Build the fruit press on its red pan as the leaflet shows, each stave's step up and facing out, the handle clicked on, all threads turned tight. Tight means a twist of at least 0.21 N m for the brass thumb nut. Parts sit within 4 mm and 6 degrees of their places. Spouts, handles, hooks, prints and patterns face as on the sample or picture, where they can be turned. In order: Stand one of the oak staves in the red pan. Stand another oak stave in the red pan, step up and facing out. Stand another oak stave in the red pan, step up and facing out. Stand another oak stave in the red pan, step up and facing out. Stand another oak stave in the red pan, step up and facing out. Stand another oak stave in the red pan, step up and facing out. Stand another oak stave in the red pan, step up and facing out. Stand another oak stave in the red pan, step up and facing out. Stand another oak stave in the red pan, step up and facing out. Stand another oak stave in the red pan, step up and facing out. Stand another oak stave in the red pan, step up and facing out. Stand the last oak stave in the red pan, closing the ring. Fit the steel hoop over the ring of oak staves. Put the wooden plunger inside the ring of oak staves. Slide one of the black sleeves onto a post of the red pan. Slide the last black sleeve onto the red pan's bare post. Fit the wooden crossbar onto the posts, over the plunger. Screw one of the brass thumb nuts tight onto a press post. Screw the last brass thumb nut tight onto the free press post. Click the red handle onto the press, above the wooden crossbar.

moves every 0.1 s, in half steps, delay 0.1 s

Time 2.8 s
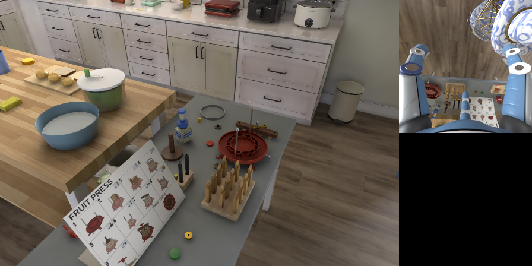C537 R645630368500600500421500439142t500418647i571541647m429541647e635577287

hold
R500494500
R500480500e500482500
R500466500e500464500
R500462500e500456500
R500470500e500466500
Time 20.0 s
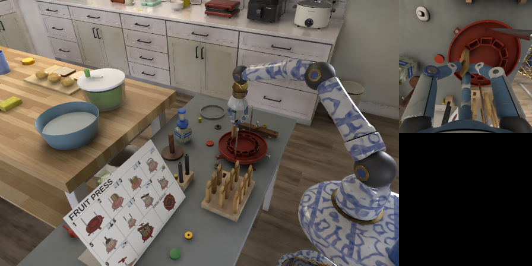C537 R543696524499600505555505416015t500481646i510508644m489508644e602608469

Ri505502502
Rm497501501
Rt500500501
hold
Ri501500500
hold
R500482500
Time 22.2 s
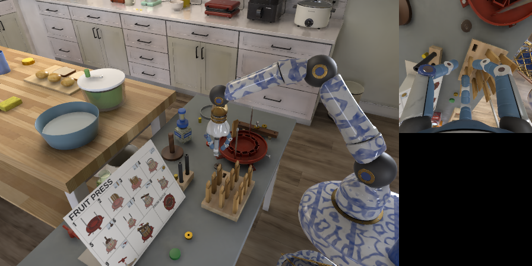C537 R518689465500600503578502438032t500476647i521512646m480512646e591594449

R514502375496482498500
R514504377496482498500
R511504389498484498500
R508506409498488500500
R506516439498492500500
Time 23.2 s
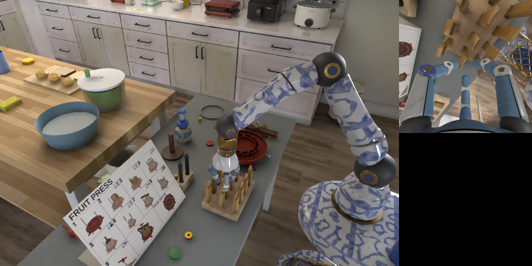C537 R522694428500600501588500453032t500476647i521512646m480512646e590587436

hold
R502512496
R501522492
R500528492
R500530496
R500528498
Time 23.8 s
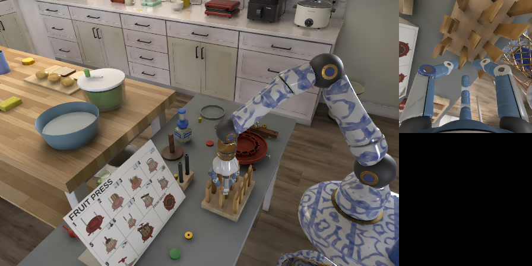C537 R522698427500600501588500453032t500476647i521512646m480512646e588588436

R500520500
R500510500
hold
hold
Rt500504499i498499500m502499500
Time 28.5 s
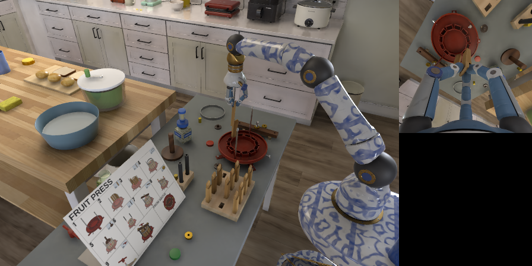C537 R538660512504600497404505529003t500487646i506506644m494506644e591599453

R487532543502518500500
R483562523
R493584508
R498592500
R500588500
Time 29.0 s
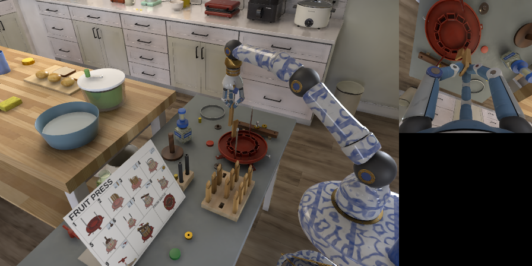C537 R536672521504600498412505547003t500487646i506506644m494506644e587610460

R500566498500500500500
R500542500
R500520500
hold
hold
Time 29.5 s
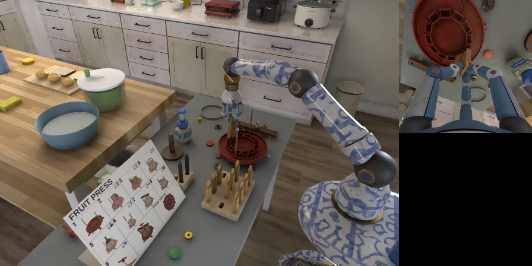C537 R536687521504600498412505547003t500487646i506506644m494506644e586611461

hold
hold
R500502498
R502506498
R502508496
R502508496498498498500
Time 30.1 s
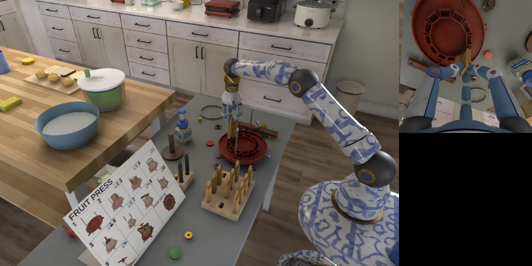C537 R537688521504600498412505547003t500487646i506506644m494506644e586611461

R502508498
R500510502
R500508502
R500510502
R500510500
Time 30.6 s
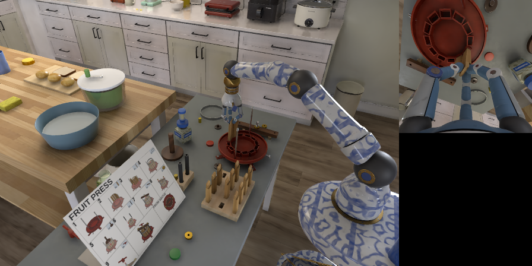C537 R537691521505600497411506546003t500487646i506506644m494506644e586612461

R502510500
R500510500
R500510500
R500510500
R502508498
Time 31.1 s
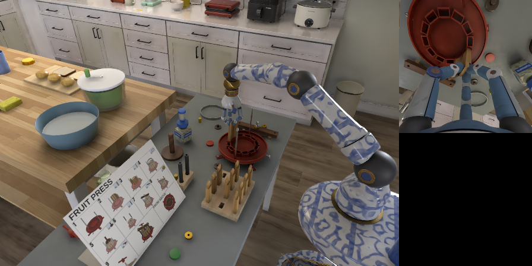C537 R537694521505600497411506546003t500487646i506506644m494506644e585613462

R500508500
R500508500
R500508500
hold
hold
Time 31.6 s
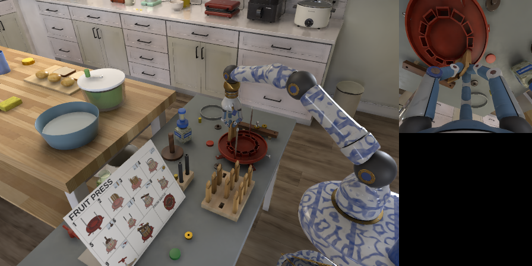C537 R537695521505600497411506546003t500487646i506506643m494506644e585613462

Rt500508496i494495496m506495496
Rt500500501i499500500m501500500
Rt500499500i501500500m499500500
Rt500498500i501501500m499501500
Rt500498499i502501500m498501500
Rt500498499i502501500m497501500
Rt500492499i509504501m490505501
Rt500492500i511505502m486506502
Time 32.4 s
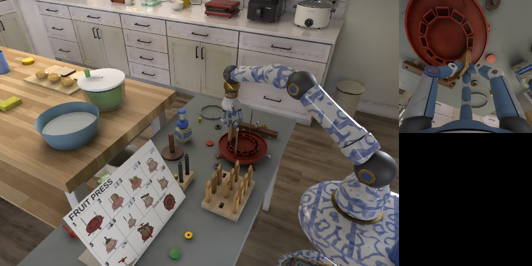C537 R537696521505600497411506546009t500484646i508507644m492507644e585613462

Ri513505503m485506503
Ri512504503
Ri510504502m497501501
Ri509504502m501499500
Ri503501501m502499500
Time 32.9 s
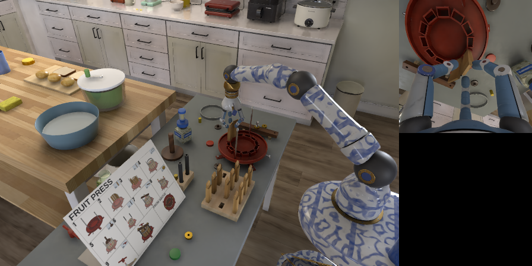C537 R537696521505600497411506546034t500476646i522512646m477513646e585613462

Ri497499500
hold
R500494500
R500476500i498499500
R502452498
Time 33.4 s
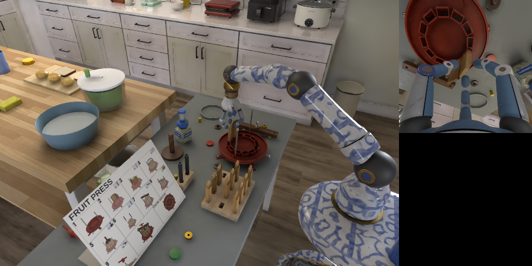C537 R537696521505600497411506546033t500476646i522513647m479512646e585613462

R504422496
R505406488
R504414464
R500438434500500500500
R498464404502500502500
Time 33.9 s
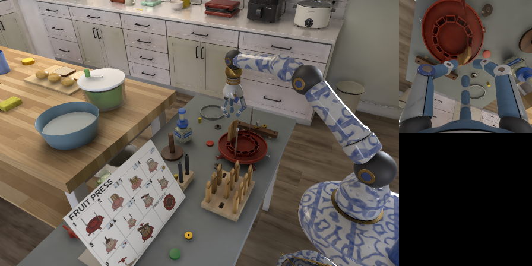C537 R538677517505600497411505546032t500476646i521512647m479512646e588605457

R499484384
R498494374500500502500
R498496374500500502500
R498500374500500502500
R498506378500500502500
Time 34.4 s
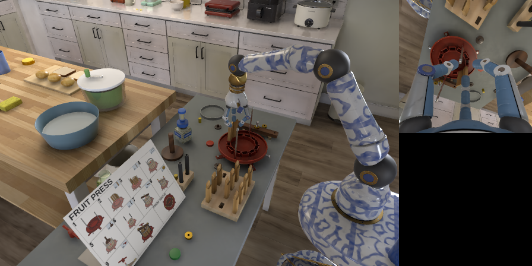C537 R537672488502600499411502546032t500476646i521512647m479512646e595585438

R498534396500500502500
R497564420
R499584454
R499590482
R500572496
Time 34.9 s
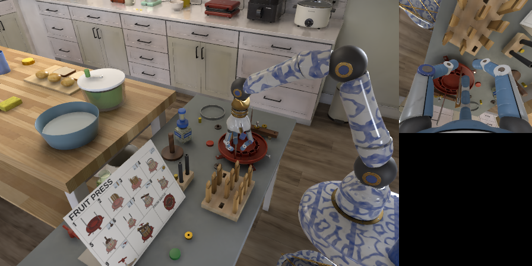C537 R536683464501600500411501546032t500476646i521512647m479512646e597580428

R500548500
R502522500
hold
R500500500
hold
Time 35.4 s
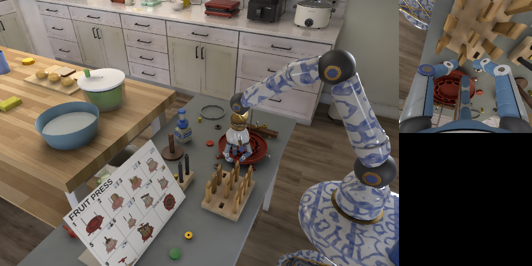C537 R537695463501600500411501546032t500476646i521512647m479512646e593583431

hold
hold
R500518500500502500500
R500536500
R500540500
R500532500
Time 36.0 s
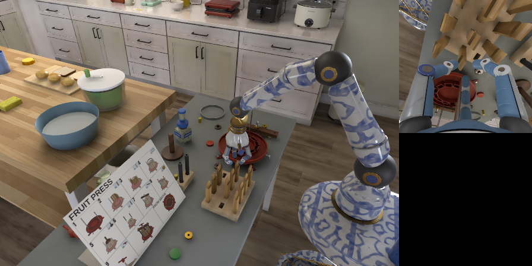C537 R536700463501600500412501547032t500476646i521512647m479512646e591584432

R500520500
hold
hold
Rt500502500i497499500m502499500
Rt500504500i495497500m504498500
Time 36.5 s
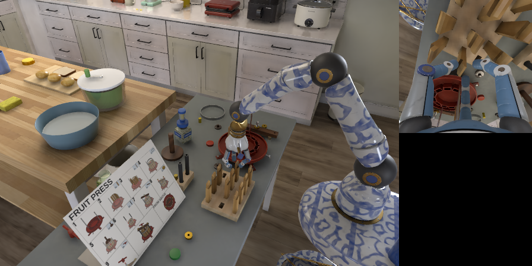C537 R536703463501600500412501547032t500476646i521512647m479512646e589586433

Rt500504500m504498500
Rt500504500i495497500m504498500
Rt500504500i495497500m504498500
Rt500504500i495497500m504497500
Rt500504500i495497500m504497500
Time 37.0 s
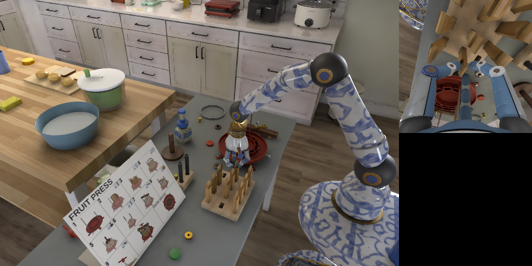C537 R536703463501600500412501547019t500482646i514508647m484509647e590586433

Rt500504500i495497500m504497500
Rt500504500i495497500m504498500
Rt500499500i497498499m505498500
Rt500503499i495497497m504497498
Rt500509495i489493492m510493493
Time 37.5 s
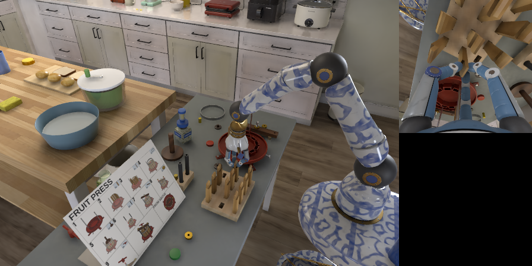C537 R536703463501600500412501547010t500484647i509506647m490507647e590586433

Rt500516492i484490489m514490489
Rt500516491i486489489m513491490
Ri487489491m512491492
Rt500515492i488489491
Rt500514493i485490489m514491490
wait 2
R500482500
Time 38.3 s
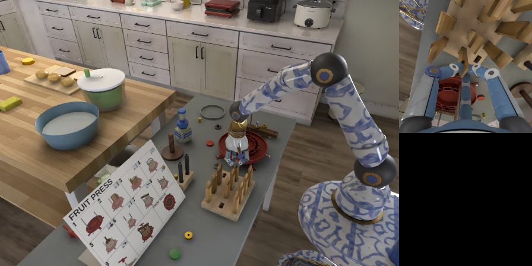C537 R536703463501600500412501547003t500487646i505505645m493505644e589586433

R500460500
R500434500
R504418506500494500500
R524414527500470500500
R543420551502442500500
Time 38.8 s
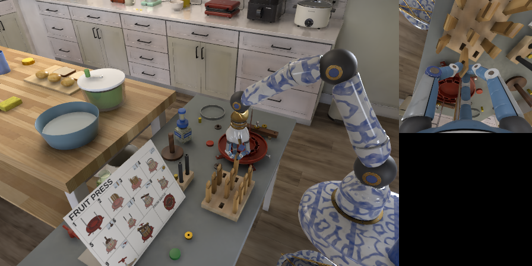C537 R537691464501600500411500546003t500486646i504505645m493505644e595582430

R555438575502420500500
R556456589502404500500
R544464597502398498500
R528464602504398498500
R513462605504396498500e510524562
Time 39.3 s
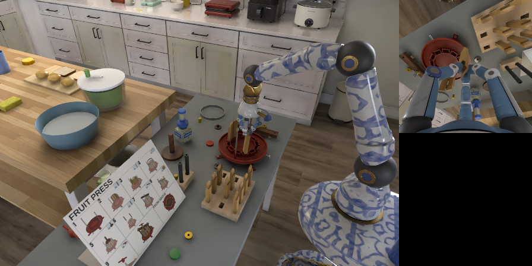C537 R549675483500600501403500475003t500486646i504505645m493505644e606579434

R505462608504396498500i486489490
R503464610504396498500
R501464606504398498500
R500466600504406498500
R501472588504416498500
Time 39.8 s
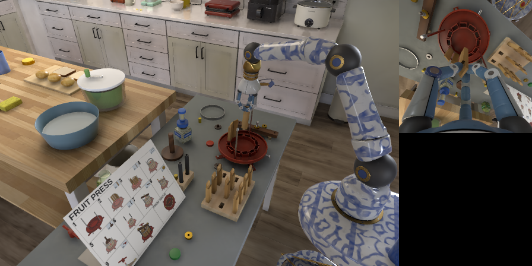C537 R551665512500600503463503407003t500486646i504505645m493505644e607588452

R500492564502436498500
R501516542502458500500
R497552520502480500500
R499580508502494500500
R498596502
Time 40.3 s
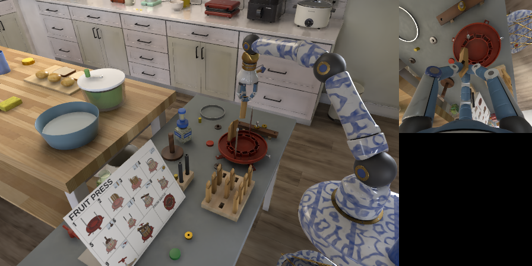C537 R551667527500600504512503401003t500486646i504505645m493505644e605599463

R500592500
R500572498
R500546500
R500522500
hold
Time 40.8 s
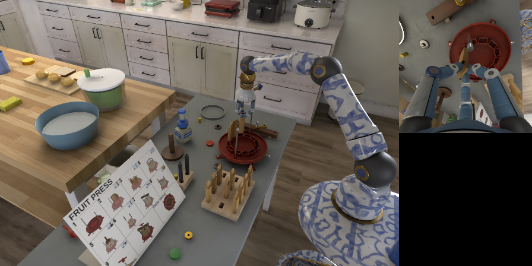C537 R551688527500600504513504401003t500486646i504505645m493505644e604603466

R500500500
hold
hold
R500502500500502500500
R498506500500508498500
R498508498500510496500
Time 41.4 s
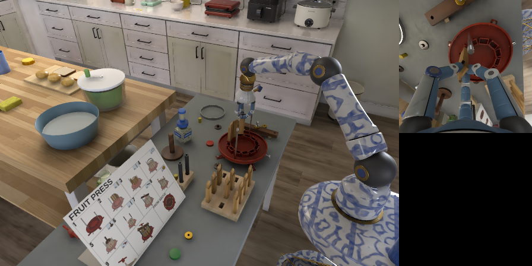C537 R551689527500600504512504401003t500486646i504505645m493505644e604603466

R498508498502508496500
R498508498
R498510500
R498512500
R500510500
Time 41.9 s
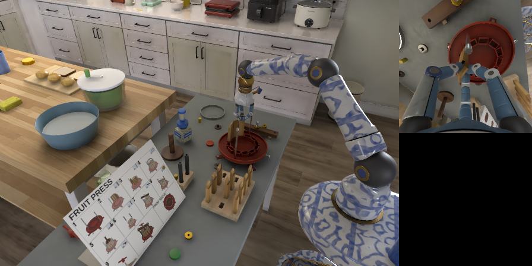C537 R551691527502600505507505400003t500486646i504505645m493505644e602604466

R502510500
R502510500
R500510500
R500510500
R500510500
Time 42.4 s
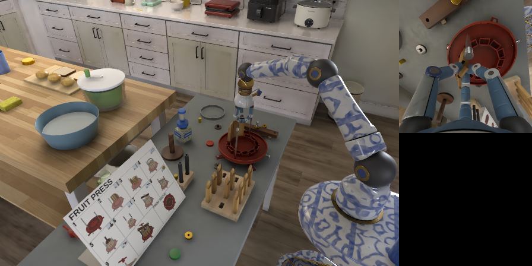C537 R551694527503600505507504400003t500486646i504505645m493505644e602605467

R500510500
R500508500t500515492i487489490
R500500500
hold
hold
hold
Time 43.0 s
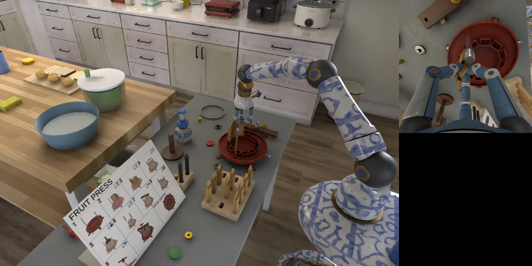C537 R551696527502600505507505400004t500486646i505505645m493505644e602606467

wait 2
Rt500514493i488489491m513492492
Rt500507497i494495496m506496496
Rt500499500i499500500m501500500
R502498500i501501500m499500500
Rt500499500i501501500m499501500
R500500500t500499499i502501499m498501499
Rt500497499i503501499m497501499
Rt500490500i512506501m491505501
Ri513506502m490505502
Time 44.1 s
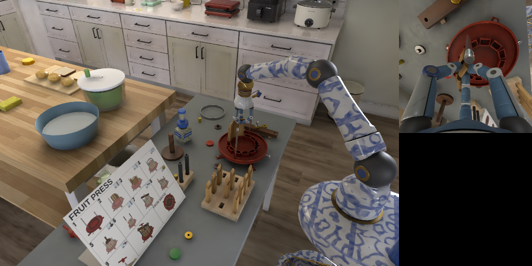C537 R551696527503600505507505400011t500482646i508507644m490506644e602606467

Rt500496501
Ri506502501m495502501
Rm497501501
Rm498501501
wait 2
R500478500
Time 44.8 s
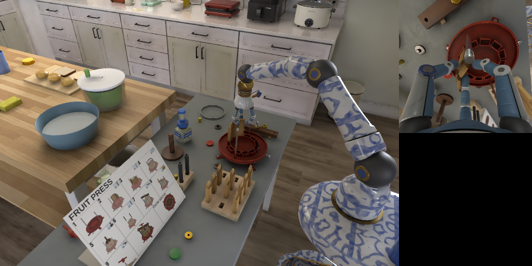C537 R551696527503600505507505400031t500476647i520512647m480512647e602606467

R502458498
R509456483500496500500
R518470463498490500500
R530484436498484500500
R541496413498478500500
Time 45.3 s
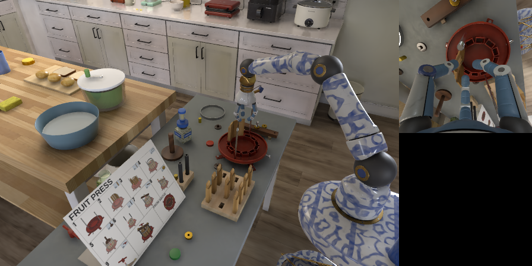C537 R553688523502600505510504401032t500476647i520512647m479512647e605600464

R548500399498474498500
R545502389498472498500
R531504382498470498500
R514504379498468498500
R493502380496468498500
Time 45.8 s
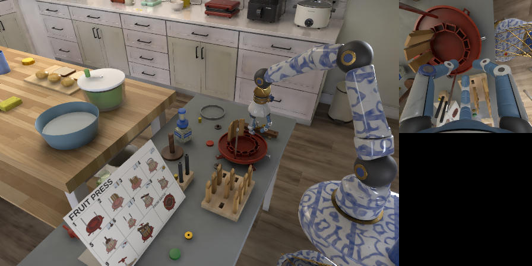C537 R563688497501600504533504406032t500476647i520512647m479512647e615583448

R475502381496468498500
R461504382496468498500
R451504385496468500500
R447502389496468500500
R447502389496468500500
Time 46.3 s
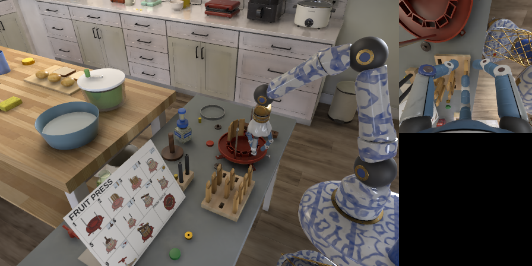C537 R556689466501600503559502419032t500476647i520512647m479512647e614576435

R447502389496468500500
R449502389496468500500
R449502389496468500500
R449502393498470502500
R456504409498474502500
